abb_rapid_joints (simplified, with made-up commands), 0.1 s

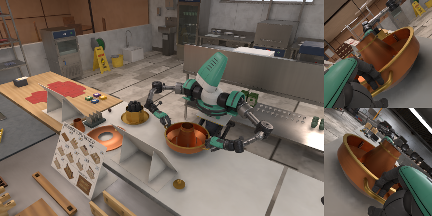R joints 103 69 -87 104 146 -56 -71, 507 -141 78, 4 45 -89, 6 89 45, 23, tips 15 27 125, 24 66 125, 6 64 124, -10 40 66, -22 39 60. L joints 81 63 -57 80 141 -85 -78, 535 240 79, -3 -46 -89, 6 88 -47, 23, tips 15 -27 124, 23 -66 125, 6 -64 124, -10 -40 66, -21 -39 59. Torso joints 131. Base. Camera 1577 698 981, -67 -56 -48, -64 77 0
T_ROB_R: MoveAbsJ [102.6,69.3,-86.9,103.8,146.3,-55.7,-70.8], v10, fine, tool0;
T_ROB_R: g_MoveTo 22.9;
T_ROB_R: Set_thumb [14.5,27.3,124.6];
T_ROB_R: Set_index [23.6,66.3,125.0];
T_ROB_R: Set_middle [5.7,64.0,124.4];
T_ROB_R: Set_ring [-9.8,40.2,65.8];
T_ROB_R: Set_little [-21.5,39.0,59.6];
T_ROB_L: MoveAbsJ [81.5,62.7,-56.9,80.3,140.6,-85.0,-78.4], v10, fine, tool0;
T_ROB_L: g_MoveTo 23.2;
T_ROB_L: Set_thumb [14.6,-27.0,124.2];
T_ROB_L: Set_index [23.3,-66.2,125.1];
T_ROB_L: Set_middle [5.7,-64.3,124.2];
T_ROB_L: Set_ring [-9.8,-40.2,65.9];
T_ROB_L: Set_little [-21.3,-39.2,59.4];
Set_torso [130.5];
Set_base [0.0,0.0,0.0];

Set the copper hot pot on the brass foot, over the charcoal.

T_ROB_R: MoveAbsJ [102.7,69.1,-86.9,103.9,146.1,-55.7,-70.5], v10, fine, tool0;
T_ROB_R: g_MoveTo 23.3;
T_ROB_R: Set_thumb [14.6,30.7,124.6];
T_ROB_R: Set_index [23.6,64.4,125.0];
T_ROB_R: Set_middle [6.8,64.2,125.4];
T_ROB_R: Set_little [-21.4,39.3,59.7];
T_ROB_L: MoveAbsJ [81.5,62.7,-57.1,80.6,140.4,-84.9,-78.3], v20, fine, tool0;
T_ROB_L: g_MoveTo 24.1;
T_ROB_L: Set_thumb [14.6,-29.4,124.2];
T_ROB_L: Set_index [23.3,-64.3,125.1];
T_ROB_L: Set_middle [6.8,-64.8,125.2];
T_ROB_L: Set_ring [-9.9,-40.1,65.5];
T_ROB_L: Set_little [-21.1,-39.3,59.5];
